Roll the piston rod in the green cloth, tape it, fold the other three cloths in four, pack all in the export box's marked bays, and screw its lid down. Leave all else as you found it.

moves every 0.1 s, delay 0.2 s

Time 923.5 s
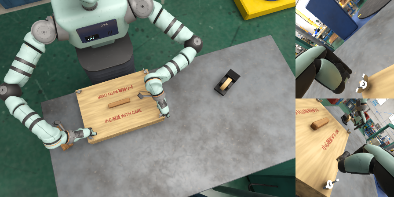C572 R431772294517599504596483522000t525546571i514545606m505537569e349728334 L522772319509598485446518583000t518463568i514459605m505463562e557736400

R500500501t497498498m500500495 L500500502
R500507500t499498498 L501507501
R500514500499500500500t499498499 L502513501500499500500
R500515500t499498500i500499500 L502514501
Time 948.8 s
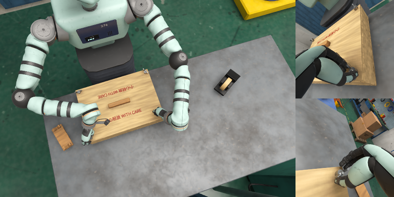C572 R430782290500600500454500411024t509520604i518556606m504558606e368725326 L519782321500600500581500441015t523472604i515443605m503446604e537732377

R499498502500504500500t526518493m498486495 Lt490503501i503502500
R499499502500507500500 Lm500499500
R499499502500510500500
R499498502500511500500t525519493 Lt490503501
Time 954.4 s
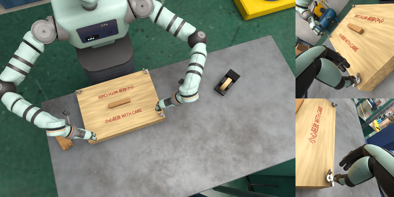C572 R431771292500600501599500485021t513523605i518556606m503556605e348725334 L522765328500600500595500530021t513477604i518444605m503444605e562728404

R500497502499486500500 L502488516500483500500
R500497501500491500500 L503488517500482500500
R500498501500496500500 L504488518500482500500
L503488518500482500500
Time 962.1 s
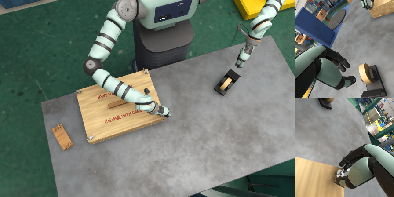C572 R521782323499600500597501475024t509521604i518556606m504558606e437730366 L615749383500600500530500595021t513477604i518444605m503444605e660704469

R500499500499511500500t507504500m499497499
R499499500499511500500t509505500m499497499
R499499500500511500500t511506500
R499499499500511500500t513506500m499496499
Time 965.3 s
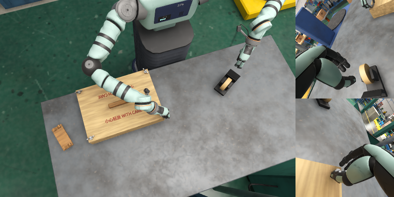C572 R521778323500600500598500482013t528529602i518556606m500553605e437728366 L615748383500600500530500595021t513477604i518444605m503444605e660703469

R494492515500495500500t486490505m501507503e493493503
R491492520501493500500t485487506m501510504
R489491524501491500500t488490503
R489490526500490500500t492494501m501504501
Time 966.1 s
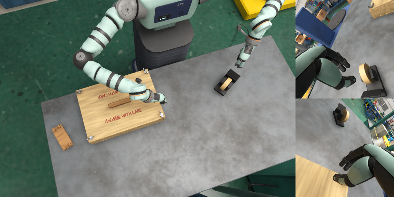C572 R514770338500600499600500502021t514523605i518556606m503556605e428722371 L615748383500600500530500595021t513477604i518444605m503444605e660703469

R499499501
hold
hold
B497500500
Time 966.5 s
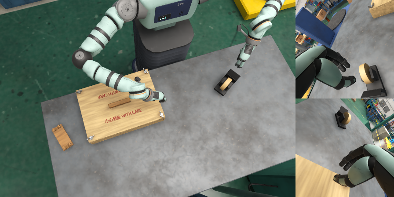C572 R514770339500600500600500503021t513522604i518556606m503556605e427722371 L615749383500600500530500595021t513477604i518444605m503444605e660704469

B487500500
B472500501
R498496506499500500500 B459500501
B450500501
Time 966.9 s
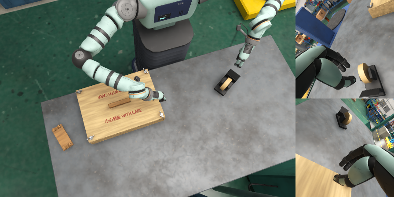C572 R513771343500600501600500503021t513522604i518556606m503556605e425721377 L614749387500600501530499595021t513477604i518444605m503444605e658703475

B443500501
B441499501
B443499501
B449500501
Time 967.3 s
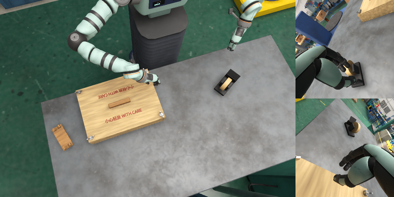C572 R505770368500600499600500504021t513522604i518556606m503556605e418721399 L606748413500600500530500595021t513477604i518444605m503444605e650703498

B458500501
B470500500
B483500500
hold
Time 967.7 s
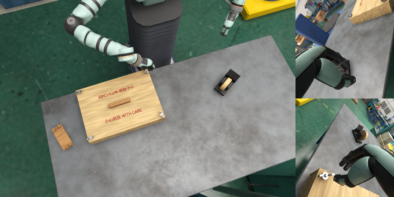C572 R499770386500600499600500504021t513522604i518556606m503556605e413722417 L600748431500600500529500596021t513477604i518444605m503444605e645704516

hold
hold
hold
hold
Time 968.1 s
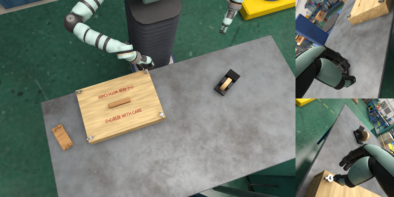C572 R499771385500600500600500504021t513522604i518556606m503556605e412722418 L600749430500600501529500596021t513477604i518444605m503444605e644704517

hold
hold
hold
hold
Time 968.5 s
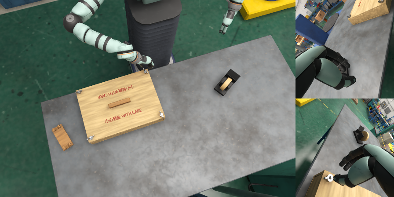C572 R499770387500600500600500504021t513522604i518556606m503556605e412722418 L600748432500600500529500596021t513477604i518444605m503444605e644703518

hold
R500502500
R500506499
R500509499
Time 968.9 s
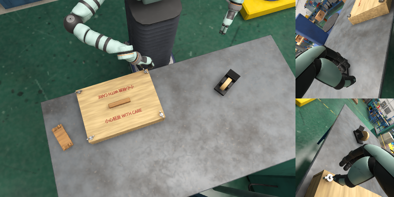C572 R499771386500600500600500504021t513522604i518556606m503556605e412722418 L600749431500600500529500596021t513477604i518444605m503444605e644704517

R500509500
R500509501
R499508501
R499504501
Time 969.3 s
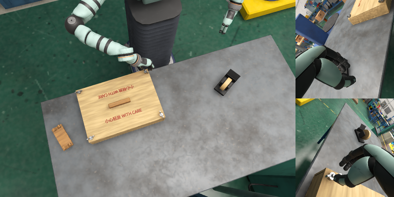C572 R499775386500600500600500504021t513522604i518556606m503556605e413725418 L600749431500600500529500596021t513477604i518444605m503444605e644704517

hold
hold
R500501501
R500505501500500499500
R499507501
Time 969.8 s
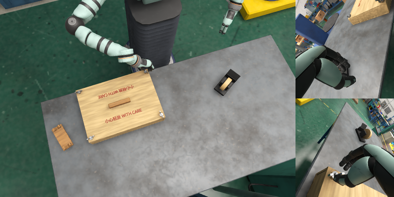C572 R499777386500600500600500504021t513522604i518556606m503556605e413726418 L600748431500600500529500596021t513477604i518444605m503444605e644704517

R499506501
R499505501
R500504501
R500502501
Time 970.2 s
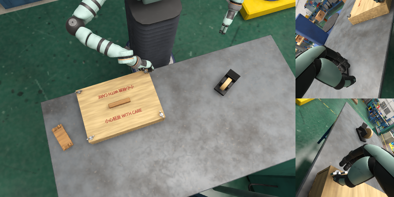C572 R499780386501600500600499504021t513522604i518556606m503556605e413728418 L600749431500600500529500596021t513477604i518444605m503444605e644704517

hold
hold
R500498502500504500500
R500498501500508500500
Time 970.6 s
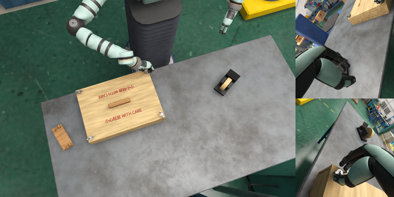C572 R499782386500600500600500504021t513522604i518556606m503556605e413728418 L600749431500600500529500596021t513477604i518444605m503444605e644704517

R500499501500510500500
R500499501500510500500
R500498501500510500500
R500498501500510500500
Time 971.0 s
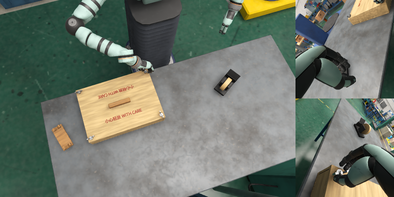C572 R499782386500600500600500490021t512522605i518556606m503556605e412727419 L600749431500600500529500596021t513477604i518444605m503444605e644704517

R500499501500509500500
R500499501499509500500
R500499501500510500500t502502500
R500498501500510500500t503502500
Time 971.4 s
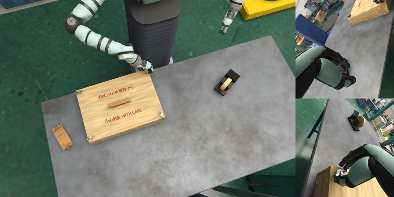C572 R499782386500600500598500478022t511521605i518556606m504557605e411726420 L600749431500600500529500596021t513477604i518444605m503444605e644704517

R500498500500510500500t505503500
R499499500500510500500
R499499500499511500500t507504500m499498500
R499499500499511500500t508504500
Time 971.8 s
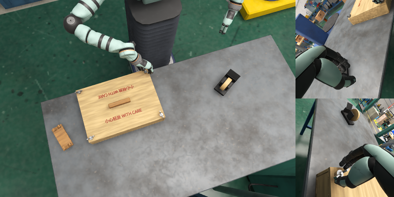C572 R500781386500600500593500464024t508520605i518556606m504558605e410726420 L600749431500600500529500596021t513477604i518444605m503444605e644704517

R499499500500510500500t510505500
R499499499500511500500t512506499m498496499
R499499499500511500500t514506499
R499499499500511500500t515507499m497495499
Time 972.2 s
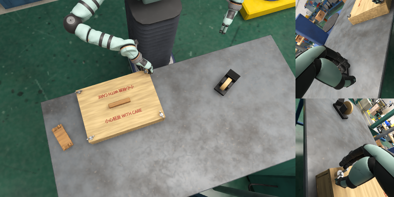C572 R500781386500600500587500451025t506520605i518556606m505559606e410726420 L600749432500600500529500596021t513477604i518444605m503444605e644704517

R499499501500512500500t516508499m498492498
R501499504500511500500t514508498
R503498505500510500500t513508498m501497499
R504498504500510500500m501502500
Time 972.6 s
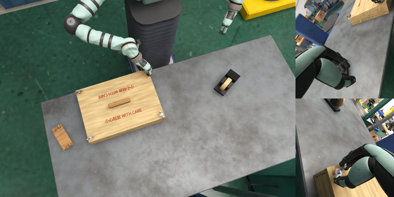C572 R498782384500600499577500436021t511522604i518557606m502554605e410727420 L599748431500600500529500596021t513477604i518444605m503444605e644703517

R505498504500511500500
R505498504500511500500t515506498
R505498504500510499500t517507498i499498499
R504498503500510500500t519507498i498499499m500501500
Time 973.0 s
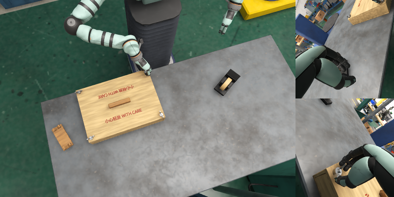C572 R499782384500600499568500426021t508522604i519557606m503555605e411728420 L600748431500600500529500596021t513477604i518444605m503444605e644704517

R504498503500507500500t520507499i498499499
Rt521506498
Rt523507498
Rt524507498i497498499
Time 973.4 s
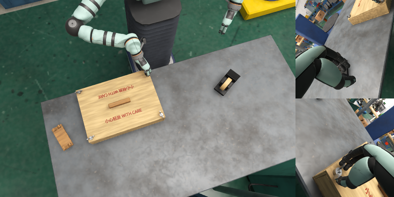C572 R499782385500600499560499420021t507523604i519557605m503556605e412729419 L600748431500600500529500596021t513477604i518444605m503444605e644704517

R504498503500502500500t525507498
R502498502500503500500t525505499i497498500
R500498501500504500500t525503498
R500498501500506500500t525503498i497499500
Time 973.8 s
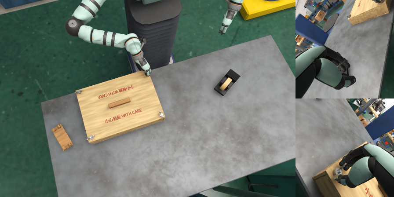C572 R499782384500600500560500420018t509525604i519556605m503556605e412729419 L600748431500600500529500596021t513477604i518444605m503444605e644704517

R500498501500508500500
R501498501500509500500t525502498
R501498501500511500500i496498499
R501498502500512500500
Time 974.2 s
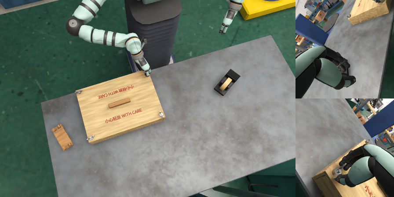C572 R498782384500600500555500416018t510525604i519556605m503556605e413730419 L600748431500600500529500596021t513477604i518444605m503444605e644704517

R500498502499512500500
R500498501499511500500t526501498
R501498501500512501500i495498500
R501498501500512501500
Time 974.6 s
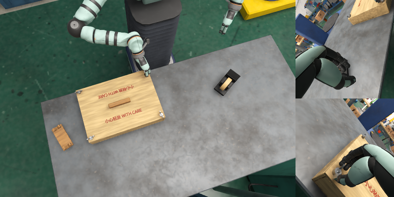C572 R498782384501600499543499410019t509524604i519556605m503556605e414731418 L600749431500600500529500596021t513477604i518444605m503444605e644704517

R500499501500511500500t526501498
R500499501500508500500
Rt527500498i495498499
hold
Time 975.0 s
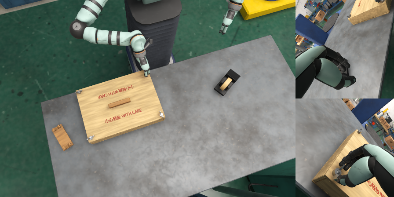C572 R499781384500600500532500405019t508524604i518556606m503556605e417732417 L600749431500600500529500596021t513477604i518444605m503444605e644704517

hold
Ri495499498
R499499502t528498498i495502498m500502500 Lt500503501i500497500m500497500
R499499502499500500500t528492498i494508498m500508500 Lt500509501i500491500m500491500
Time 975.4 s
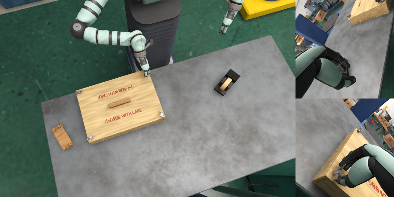C572 R499781384500600500531500405019t508524603i518555606m503556605e417732417 L600749431500600500529500596021t513477604i518444605m503444605e644704517

R499499501499496500500t529483499i493516499m500513501 Lt500514500i500486500m500486500
R499498501499495500500t529475498i492523498m500517500 Lt500518500i500483500m500483500
R499498501499495500500t529467497i491528498m500518500 Lt500519500i500482500m500482500
R503498504500495500500t524465492i498522499m500518500 Lt500518500i500482499m500482500
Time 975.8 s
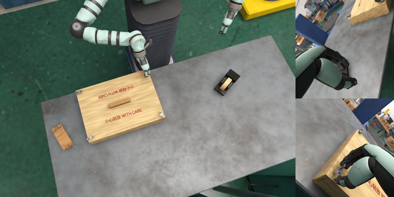C572 R498781384500600499538499407032t511519604i516563604m503565606e415731418 L600749431500600500529500596040t513486605i518434606m503434605e644703517

R502497502500496501500t493481498i504512501m501514500 Lt500516499i500486499m500485500
R501495501500497500500t482494502i506506501m502509500 Li500491498
R499493500500498500500t482503504 Li500496499
R498491500t485505502i503500500
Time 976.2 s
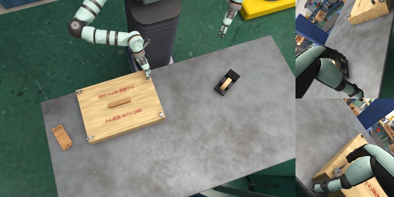C572 R499781385500600500545500411080t528484601i515589604m503588606e414731418 L600749432500600500529500596081t513509604i518412605m503412606e644704517

R499489501t491503501 Lt500501500
R499485501
R499482501
R499483502
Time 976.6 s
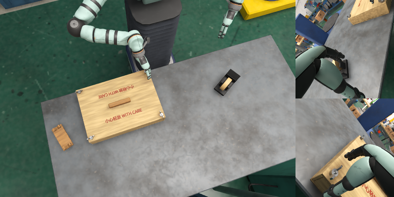C572 R499777384500600500546500411080t514489603i517586605m504590605e414728418 L600749431500600500529500596081t513511603i518411604m503411605e644704517

R498484503
R496481505500499500500
R495478507
R494476507
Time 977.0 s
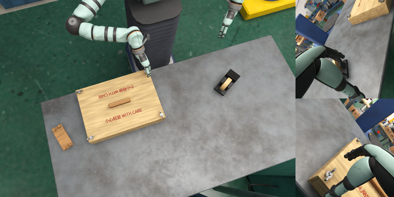C572 R498770385500600500546500411080t513489603i517586605m504590605e413723418 L600749431500600500529500596081t513511603i518411604m503411605e644704517

R493475508500499500500
R492476510
R491478511
R490480513
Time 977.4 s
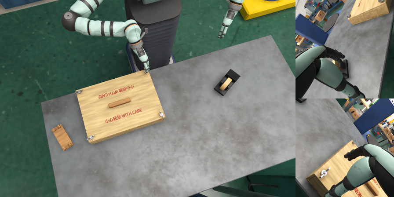C572 R495760388500600499547500412080t513489603i517586605m504590605e409716420 L600749431500600500529500596081t513510603i518411604m503411605e644704517

R489481514
R488482514
R488482515
R488482515
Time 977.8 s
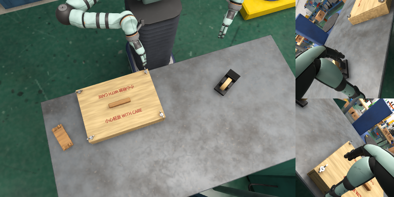C572 R491752393500600499547499412080t513489603i517586605m504590605e404708424 L600749431500600500529500596081t513510603i518411604m503411605e644704517

R488482514
R491487511
R494491507
hold
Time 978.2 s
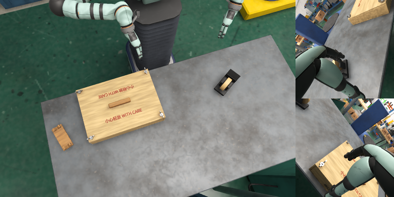C572 R486745399500600499547499412080t513489603i517586605m504590605e400702430 L600749431500600500529500596081t513510603i518411604m503411605e644704517

R499498501
hold
hold
hold
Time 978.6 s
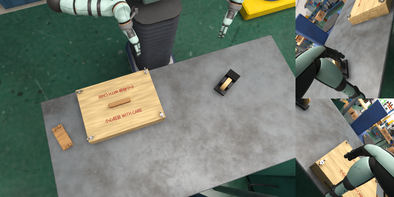C572 R485743400500600500547500412080t513489603i517586605m504590605e399701431 L600749431500600500529500596081t513510603i518411604m503411605e644704517

hold
hold
hold
hold
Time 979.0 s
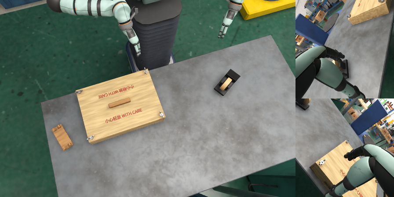C572 R485743400500600500547500412080t513489603i517586605m504590605e399701431 L600749431500600500529500596081t513510603i518411604m503411605e644704517

hold
hold
hold
hold
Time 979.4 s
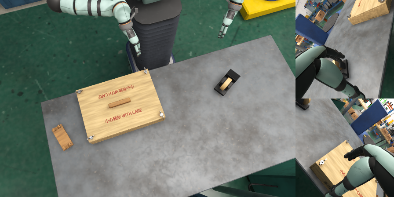C572 R485743400500600500547500412080t513489603i517586605m504590605e399701431 L600749431500600500529500596081t513510603i518411604m503411605e644704517

done
